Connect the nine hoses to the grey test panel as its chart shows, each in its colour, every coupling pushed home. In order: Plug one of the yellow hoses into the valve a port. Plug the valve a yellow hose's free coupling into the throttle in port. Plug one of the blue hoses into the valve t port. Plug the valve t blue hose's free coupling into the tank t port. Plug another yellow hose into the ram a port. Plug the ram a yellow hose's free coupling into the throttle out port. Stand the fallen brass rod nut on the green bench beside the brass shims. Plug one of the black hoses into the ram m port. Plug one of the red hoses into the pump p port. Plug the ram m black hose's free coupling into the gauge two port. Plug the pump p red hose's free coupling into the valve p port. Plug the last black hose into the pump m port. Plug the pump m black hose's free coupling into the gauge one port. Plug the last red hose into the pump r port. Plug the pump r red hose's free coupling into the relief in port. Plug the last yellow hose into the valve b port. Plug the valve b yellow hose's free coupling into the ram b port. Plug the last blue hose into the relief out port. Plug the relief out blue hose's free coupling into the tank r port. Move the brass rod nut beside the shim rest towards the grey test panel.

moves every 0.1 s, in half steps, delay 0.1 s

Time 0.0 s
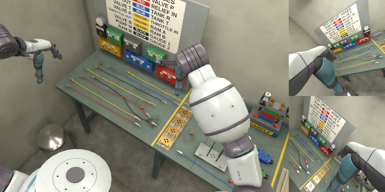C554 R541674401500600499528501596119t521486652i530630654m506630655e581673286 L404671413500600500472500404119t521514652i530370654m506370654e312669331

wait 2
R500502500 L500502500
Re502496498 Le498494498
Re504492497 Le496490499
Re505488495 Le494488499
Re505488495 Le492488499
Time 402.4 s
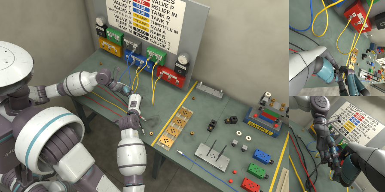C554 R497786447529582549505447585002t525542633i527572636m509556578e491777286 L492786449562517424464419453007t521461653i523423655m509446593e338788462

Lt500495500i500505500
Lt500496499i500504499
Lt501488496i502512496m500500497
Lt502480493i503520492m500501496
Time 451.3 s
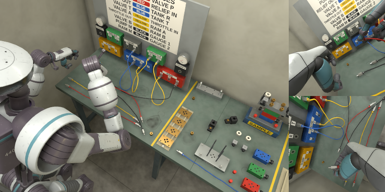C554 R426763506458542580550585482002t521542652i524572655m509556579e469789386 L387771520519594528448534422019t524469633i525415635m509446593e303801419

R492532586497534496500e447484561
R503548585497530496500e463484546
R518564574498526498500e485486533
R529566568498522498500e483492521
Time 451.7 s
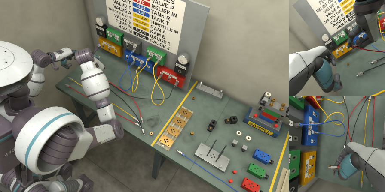C554 R425772525478545586546583468002t521542652i524572655m509556579e458785399 L387771520519594528448534422019t524469633i525415635m509446593e303801419

R536572563498516498500t505521493e472500515
R538564561498514498500e472498515
R540556558500510498500
R540544558500508500500
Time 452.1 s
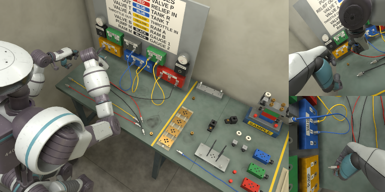C554 R433785539490547588543582461002t521542653i524571655m509556579e454784404 L387771520519594528448534422019t524469633i525415635m509446593e303801419

R541534556e502478526
R539524553500502500500e513472528
R533518543e516474526
R526514534e513480520
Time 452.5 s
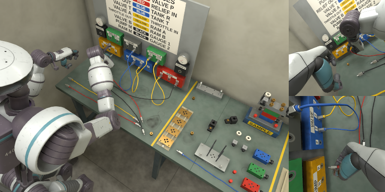C554 R441792551492547588542581460002t522542653i524571655m509556579e454779410 L387771520519594528448534422019t524469633i525415635m509446593e303801419

R517508518500500500500e508488511
R507502505e503496504
hold
hold
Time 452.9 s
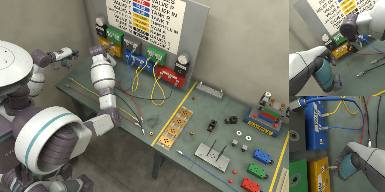C554 R444793554493547588542581460002t522542653i524571655m509556579e456776413 L387771520519594528448534422019t524469633i525415635m509446593e303801419

hold
R500500502
R503500506500502500500
R505498507500504500500
R506498509498506500500e483498509
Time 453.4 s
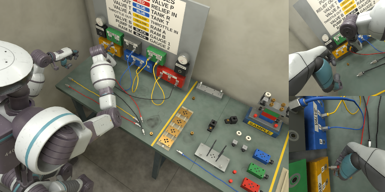C554 R444793555493547588542582460002t522542653i524571655m509556579e455776413 L387771520519594528448534422019t524469633i525415635m509446593e303801419

R506500509498506500500e479498509
R506502509
R506500509
R507500507
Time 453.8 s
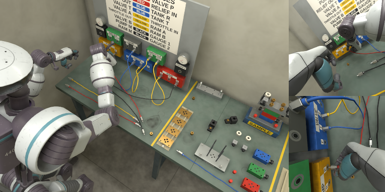C554 R445793556496548588540581458002t522542653i524571655m509556579e452775415 L387771520519594528448534422019t524469633i525415635m509446593e303801419

R505498507
R505498507
R506500509
R508500511
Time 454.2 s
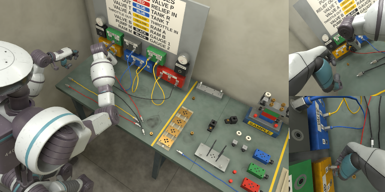C554 R446793558496548588540581458002t521542653i524572655m509556579e452774416 L387771520519594528448534422019t524469633i525415635m509446593e303801419

R510500511e507490507
R506500509e509492505
R500500500
hold
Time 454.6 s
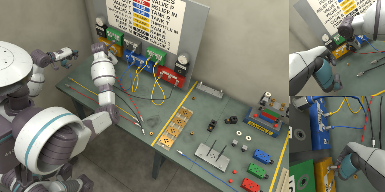C554 R447793559496548588540581458001t521542652i524572655m509556579e453773417 L387771520519594528448534422019t524469633i525415635m509446593e303801419

hold
hold
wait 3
Lt500501503i500497504m500500502
Lt501509512i500486514m499497519
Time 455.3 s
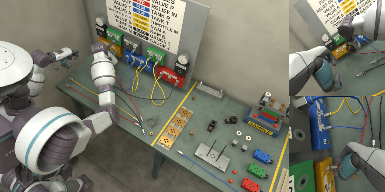C554 R447793559496548588540581458002t521542653i524572655m509556579e453773417 L387771520519594528448534422019t524469633i525415635m509446593e303801419

Lt501526520i501470519m498481544
Lt499536516i504467514m500442556
Lt499532506i508476504m501430539
Lt497518499i507489499m502450514
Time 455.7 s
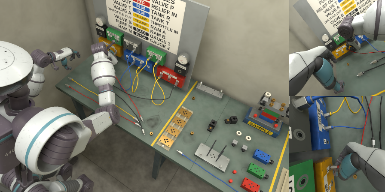C554 R447793559496548588540581458002t521542653i524572655m509556579e453773417 L387771520519594528448534422069t524494653i526383655m507426639e303801419

Lt498509498i505494498m502474501
Li502494498
hold
Lm500499500
